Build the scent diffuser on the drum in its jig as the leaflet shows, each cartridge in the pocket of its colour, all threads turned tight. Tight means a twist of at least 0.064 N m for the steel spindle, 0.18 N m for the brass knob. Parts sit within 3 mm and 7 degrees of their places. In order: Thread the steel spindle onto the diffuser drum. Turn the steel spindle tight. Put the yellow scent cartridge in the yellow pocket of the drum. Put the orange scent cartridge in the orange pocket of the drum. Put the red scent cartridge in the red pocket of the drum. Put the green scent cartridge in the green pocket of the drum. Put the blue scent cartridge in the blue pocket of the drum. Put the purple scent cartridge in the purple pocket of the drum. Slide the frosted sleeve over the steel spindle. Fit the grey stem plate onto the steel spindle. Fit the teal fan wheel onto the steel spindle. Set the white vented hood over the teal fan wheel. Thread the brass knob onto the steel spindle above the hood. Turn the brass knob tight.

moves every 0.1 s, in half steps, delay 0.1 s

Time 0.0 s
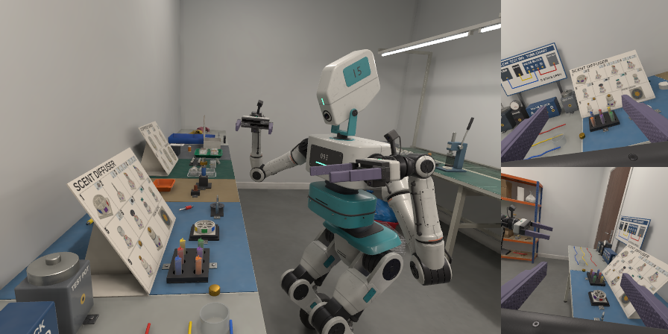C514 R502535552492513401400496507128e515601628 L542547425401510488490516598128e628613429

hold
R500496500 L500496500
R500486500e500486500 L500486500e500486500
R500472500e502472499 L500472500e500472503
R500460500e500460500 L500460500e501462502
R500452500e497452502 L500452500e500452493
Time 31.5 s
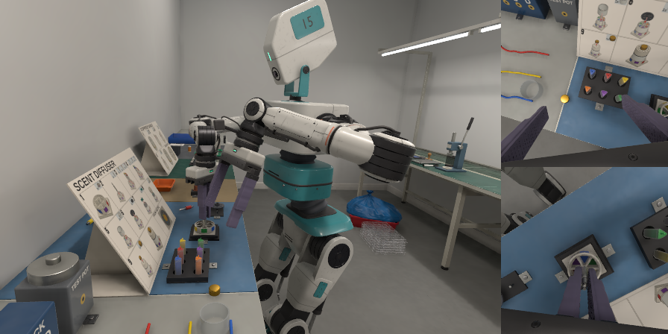C514 R464600470500600501436500423010e449534543 L480573415467593482452500588128e563527385

R500500500500608500500
R500500500500608500500
R500500500500610500500
R500500500500610500500
R500500500500608500500
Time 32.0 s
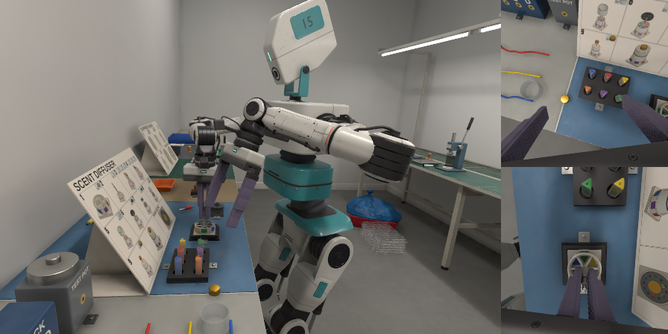C514 R464600470500600501401500517010e449536543 L480573415467593482452500588128e563527385

R500500500500608500500e503518500
R500500500500608500500
R500500500500608500500
R500500500500610500500
R500500500500610500500
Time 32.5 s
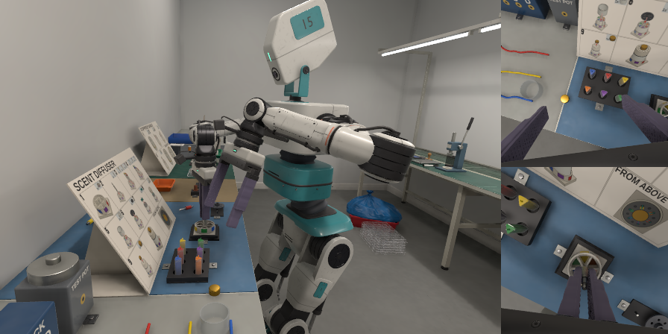C514 R464600470501600501465500594010e450540543 L480573415467593482452500588128e563527385

R500500500500608500500
R500500500500608500500
R500500500500606500500
R500500500500592500500
R500500500500574500500
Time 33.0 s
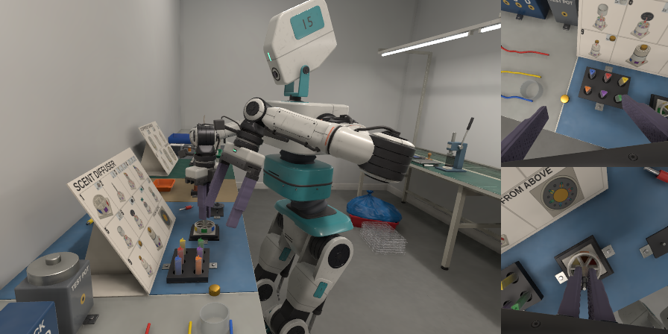C514 R464600471501600500569500572010e450544544 L480573415467593482452500588128e563527385

R502500499500542500500
hold
R500500500500502500500
hold
hold
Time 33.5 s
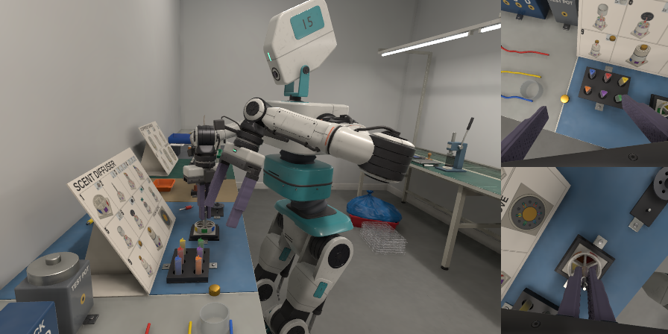C514 R464600470500600500586500551010e451545543 L480573415467593482452500588128e563527385

R500500500500500500510
hold
hold
hold
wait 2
R500500500500494500500
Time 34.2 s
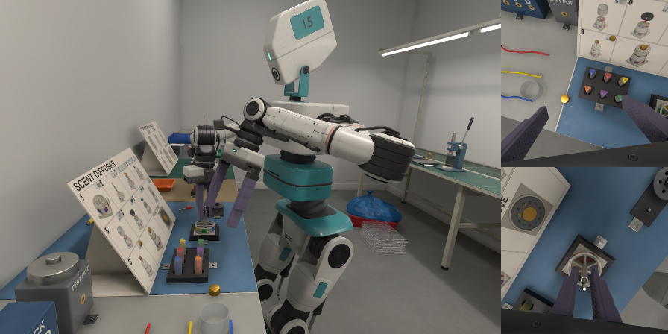C514 R464600470500600500586500551020e451545543 L480573415467593482452500588128e563527385

R500500500500468500500
R500500500500440500500
R500500500500416500500
R500500500500400500500
R500500500500392500500
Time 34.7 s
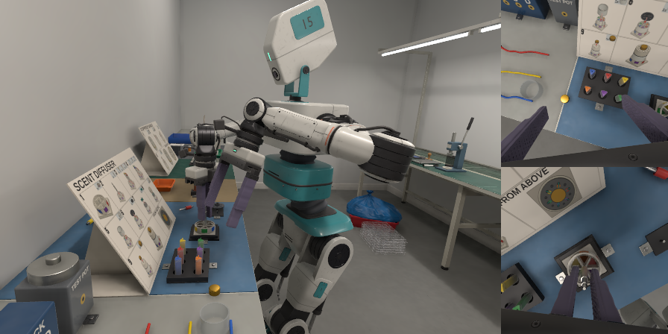C514 R464600470501600500540499592020e450542543 L480573415467593482452500588128e563527385

R498500501498390501500
R500500500498392501500
R500500500498392501500
R500498500500392500500
R500500500500392500500
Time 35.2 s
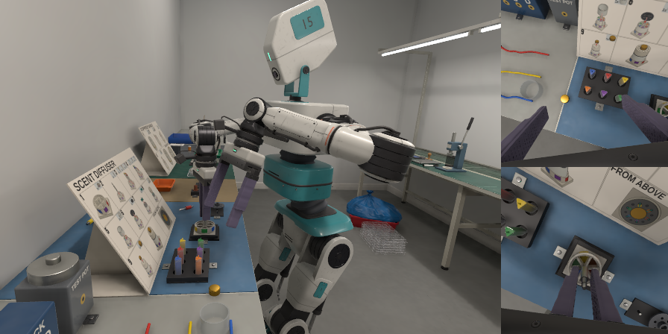C514 R464600470500600500449500586020e449539544 L480573415467593482452500588128e563527385

R500500500498390501500
R500500500498390501500
R500500500500392500500e500500500
R500500500500392500500
R502500499500392500500
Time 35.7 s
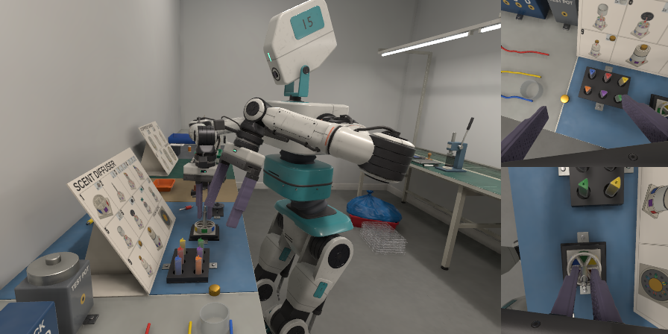C514 R464600470500600499400500499020e449537544 L480573415467593482452500588128e563527385

R500500500500392500500
R500500500500390500500
R500500500500390500500
R500500500498392501500
R500500500498392501500
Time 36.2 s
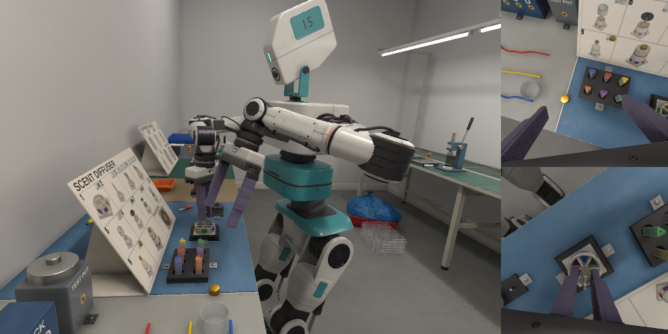C514 R464600470501600500451500413020e448535544 L480573415467593482452500588128e563527385

R500500500500392500500
R500500500500392500500
R500500500500392500500
R500500500500390500500
R500500500500390500500
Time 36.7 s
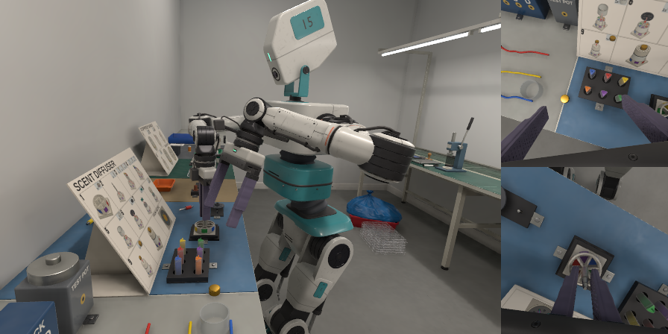C514 R464600470501600500559499420020e448532544 L480573415467593482452500588128e563527385

R500500500498394501500
R500500500498408501500
R500500500501428502500
R500500500501458502500
R500500500500486500500
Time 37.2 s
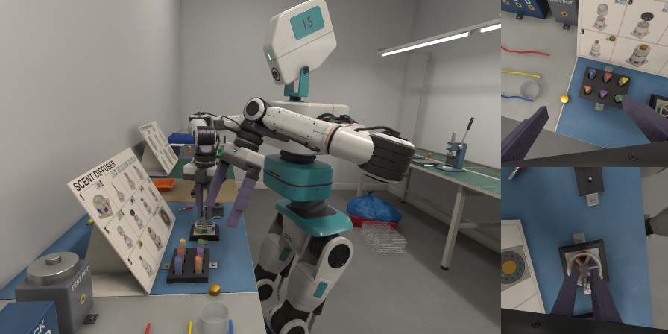C514 R464600470501600500598499480020e448531544 L480573415467593482452500588128e563527385

hold
R500500500500502500479
hold
R500500500500500500500
hold
